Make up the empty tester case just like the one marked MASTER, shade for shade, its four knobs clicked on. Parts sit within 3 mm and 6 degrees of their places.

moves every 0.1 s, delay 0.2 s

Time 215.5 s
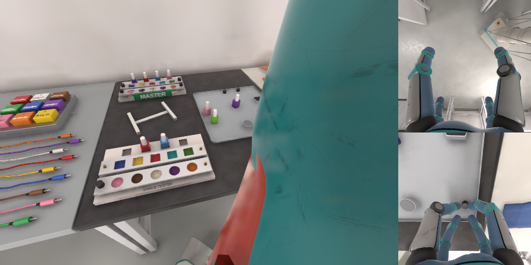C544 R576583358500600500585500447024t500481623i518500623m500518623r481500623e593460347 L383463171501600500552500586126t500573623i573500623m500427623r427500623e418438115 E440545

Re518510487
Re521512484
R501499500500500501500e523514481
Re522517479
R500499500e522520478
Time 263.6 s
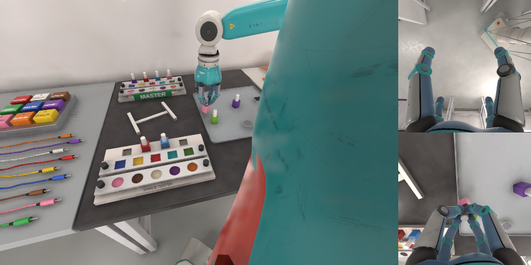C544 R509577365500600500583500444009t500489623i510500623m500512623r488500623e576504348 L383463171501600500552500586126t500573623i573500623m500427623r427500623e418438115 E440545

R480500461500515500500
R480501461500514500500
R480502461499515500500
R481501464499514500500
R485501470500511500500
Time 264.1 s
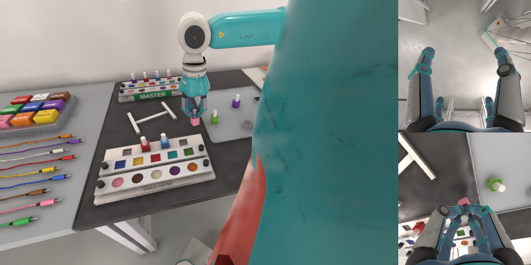C544 R498576345500600500566500425009t500489623i510500623m500512623r488500623e570514345 L383463171501600500552500586126t500573623i573500623m500427623r427500623e418438115 E440545

R490501479500508500500
R494501487500505500500
R497499493500502500500
hold
hold
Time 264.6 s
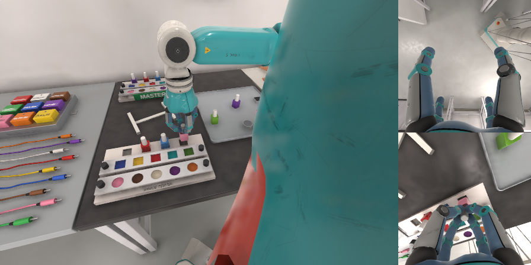C544 R490577331500600500550500414009t500489623i510500623m500512623r488500623e562523340 L383463171501600500552500586126t500573623i573500623m500427623r427500623e418438115 E440545

hold
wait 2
R500502501499502500500
R500506503499504499500
R501510502
R500512501500501500500
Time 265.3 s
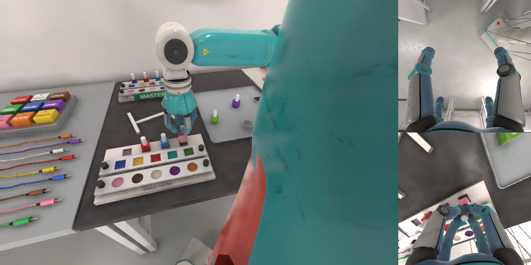C544 R489578331500600499548499412009t500489623i510500623m500512623r488500623e561523340 L383463171501600500552500586126t500573623i573500623m500427623r427500623e418438115 E440545

R500509500
R500504500
R501501500
hold
R501499500
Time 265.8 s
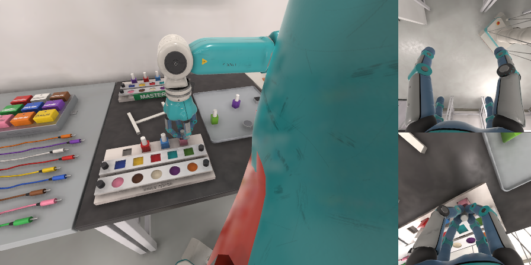C544 R489583331501600499547499412009t500489623i510500623m500512623r488500623e561525338 L383463171501600500552500586126t500573623i573500623m500427623r427500623e418438115 E440545

hold
Rt500507496i489500494m500488494r511500495
Rt500503499i496500498m500496498r504500498
Rt500499500i501500500m500501500r499500500
Rt500498500i502500500m500502500r498500500
Rt500497500i503500500m500503500r497500500
Rt500496500i504500500m500504500r496500500
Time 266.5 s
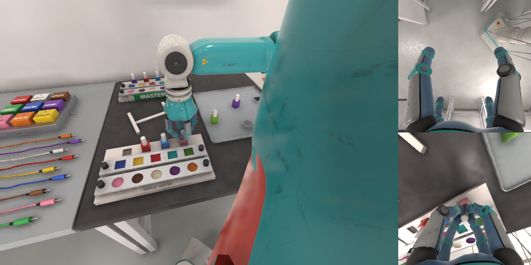C544 R490583331501600499547499412011t500489623i511500623m500513623r487500623e561525338 L383463171501600500552500586126t500573623i573500623m500427623r427500623e418438115 E440545

Rt500493500i507500500m500506500r493500500
Rr495500500
Rr497500500
Rt500499500
hold
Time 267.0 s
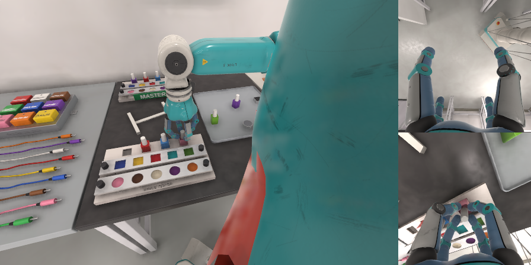C544 R490583331501600499547499412024t500481623i518500623m500518623r481500623e561525338 L383463171501600500552500586126t500573623i573500623m500427623r427500623e418438115 E440545

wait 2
R500498500
hold
R500495500
R500491500
R501486500
R502482501
R508479507500498500500
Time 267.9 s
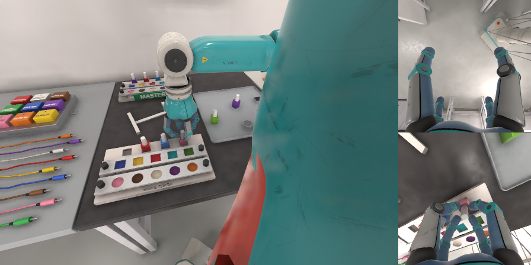C544 R490581331501600499547499412026t500480623i520500623m500520623r480500623e561524339 L383463171501600500552500586126t500573623i573500623m500427623r427500623e418438115 E440545

R516479515500495500500e517486508
R527485525500493500500
R534493533500491500500
R537498536500490500500
R536500536500490500500
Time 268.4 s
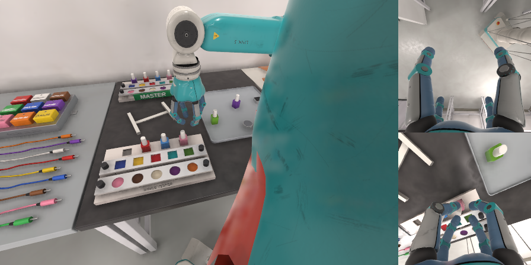C544 R497572338501600499552499415026t500480623i520500623m500520623r480500623e569518342 L383463171501600500552500586126t500573623i573500623m500427623r427500623e419438115 E440545

R536500536500490500500
R537501537501490500500
R537502537501490500500
R536503536500491500500
R536504536500491501500
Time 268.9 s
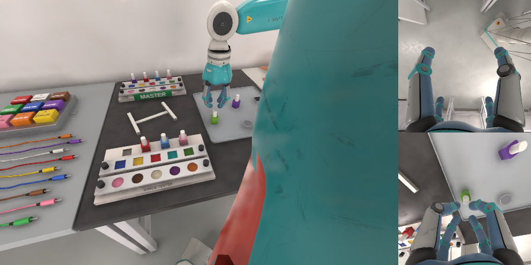C544 R517572358501600499567499426026t500480623i520500623m500520623r480500623e586501345 L383463171501600500552500586126t500573623i573500623m500427623r427500623e418438115 E440545

R535504535501490501500
R530504530501491500500
R523505524500494500500
R514505515500496500500
R507505507
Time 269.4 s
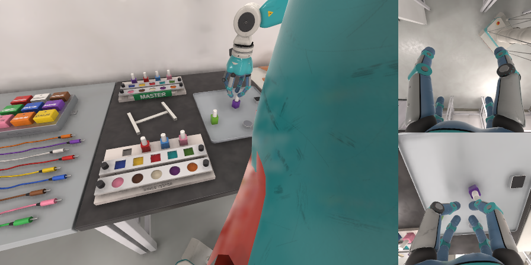C544 R537575376500600500579500439026t500480623i520500623m500520623r480500623e593491344 L383463171501600500552500586126t500573623i573500623m500427623r427500623e418438115 E440545

R503503502
R501501500
hold
hold
hold
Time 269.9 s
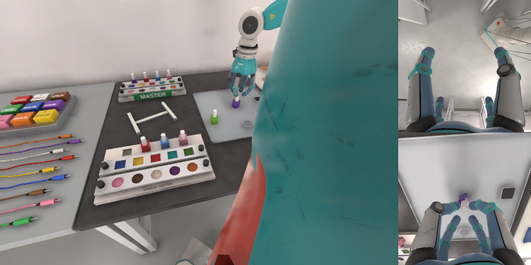C544 R541577381500600500581500442026t500480623i520500623m500520623r480500623e593491344 L383463171501600500552500586126t500573623i573500623m500427623r427500623e418438115 E440545

R500501500500498500500
R500505500500496500500
R500510500
R500513500
R501511500
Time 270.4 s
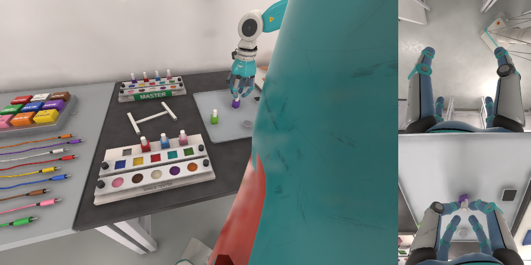C544 R541579381500600500583500445026t500480623i520500623m500520623r480500623e593492344 L383463171501600500552500586126t500573623i573500623m500427623r427500623e418438115 E440545

R501505500
R500501500
hold
hold
hold
Rt500505500i495500500m500494500r505500500
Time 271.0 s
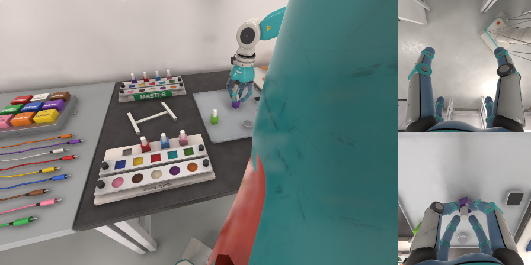C544 R541584381500600500583500445026t500480623i520500623m500520623r480500623e592495343 L383463171501600500552500586126t500573623i573500623m500427623r427500623e418438115 E440545

hold
Rt500506500i495500500m500494500r505500500
Rt500506500i494500500m500494500r505500500
Rt500505500i495500500m500494500r505500500
Rt500506500i494500500m500494500r505500500
Rt500500499i498500500m500499499r506500500
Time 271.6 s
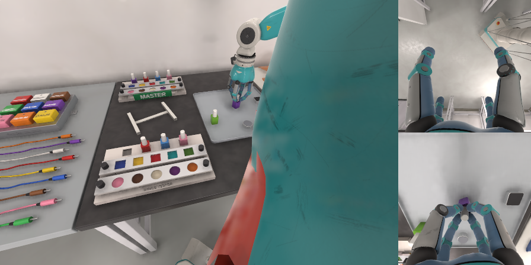C544 R541584381500600500583500445012t500488624i513500624m500513624r486500623e592495343 L383463171501600500552500586126t500573623i573500623m500427623r427500623e418438115 E440545

Rt500505497i494500497m500492496r506500497
Rt500509495i488500493m500486492r511500493
Rt500511494i486500491m500484491r513500491
R500498500t500508496i489500494m500487493r510500494e501503498
R500494499
R500489499t500508496i489500494m500487493r511500494
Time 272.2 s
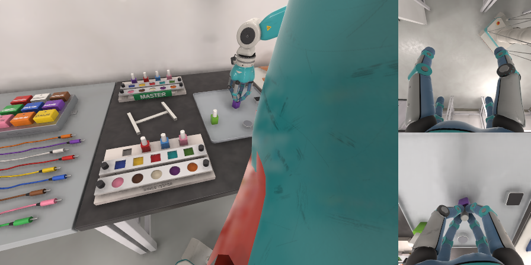C544 R541584381500600500583500445009t500489623i511500623m500512624r488500623e592495343 L383463171501600500552500586126t500573623i573500623m500427623r427500623e418438115 E440545

R498484499m500486493
R492481494
R484479488500502500500i488500494
R475480482500503500500t500509495i488500493m500485492r512500493
R466482477500504500500
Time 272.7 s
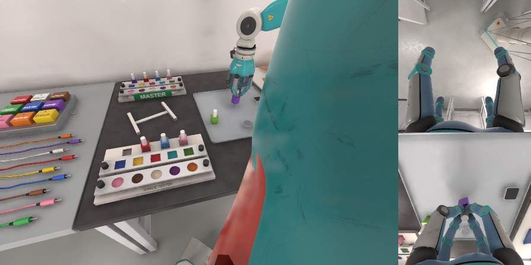C544 R539578380500600500583500445009t500489623i511500623m500512624r488500623e593492344 L383463171501600500552500586126t500573623i573500623m500427623r427500623e418438115 E440545

R461486473500505500500i487500493
R459489472500505500500
R459491472500505500500m500484491r513500493
R459492472500505500500t500510495
R458492471499505500500i486500492e468527503
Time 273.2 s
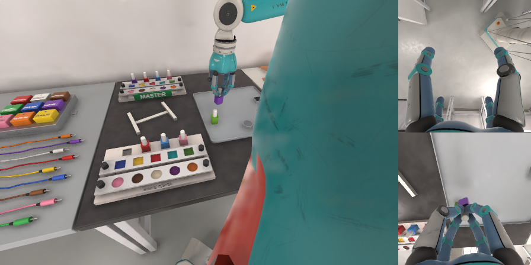C544 R518569366500600500578500437009t500489623i511500623m500512624r488500623e586495347 L383463171501600500552500586126t500573623i573500623m500427623r427500623e418438115 E440545

R458493471499505500500m500483491r514500493
R458494472500505500500
R458494472500504500500m500483490r514500492
R459495472500504500500i485500492
R458496472500505501500
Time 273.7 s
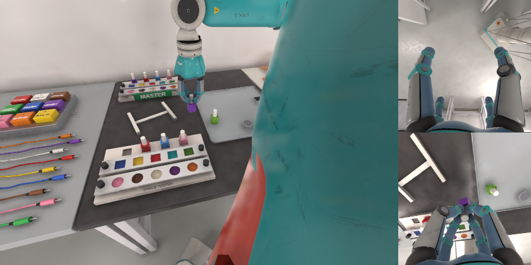C544 R494566351500600500572500430009t500489623i511500623m500512624r488500623e568508349 L383463171501600500552500586126t500573623i573500623m500427623r427500623e418438115 E440545

R458496472500505501500
R458497471500505500500
R458498471500505500500
R458500472500505500500e454504491
R459505472500505500500e456502489
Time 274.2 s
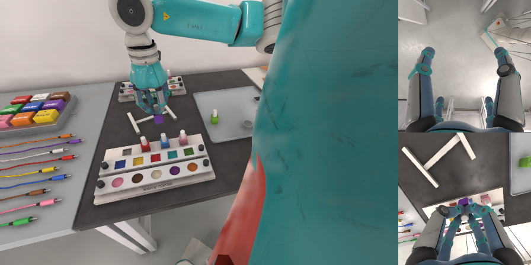C544 R470564336500600500565500424009t500489623i511500623m500511624r488500623e544517347 L383463171501600500552500586126t500573623i573500623m500427623r427500623e418438115 E440545

R460511473500505501500e459506482
R468517478499504501500
R481523488
R493523495
R499515498
